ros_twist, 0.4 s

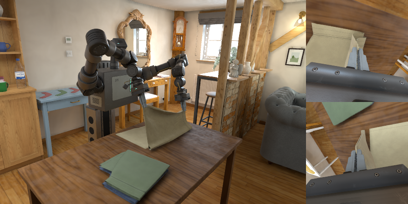R 450 -161 265, 40 -4 -91, -91 11 -40, 3. L 496 274 142, 26 -2 -97, 96 -11 26, 4. Base. Camera 1126 -1051 612, -55 79 -28, 82 58 3

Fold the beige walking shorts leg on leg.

right_twist: {linear: {x: 0.000, y: 0.000, z: 0.000}, angular: {x: 0.00, y: 0.00, z: 0.00}}
right_gripper: {position: 0.005}
left_twist: {linear: {x: 0.000, y: 0.000, z: 0.000}, angular: {x: 0.00, y: 0.00, z: 0.00}}
left_gripper: {position: 0.000}
cmd_vel: {linear: {x: -0.018, y: 0.000}, angular: {z: 0.000}}
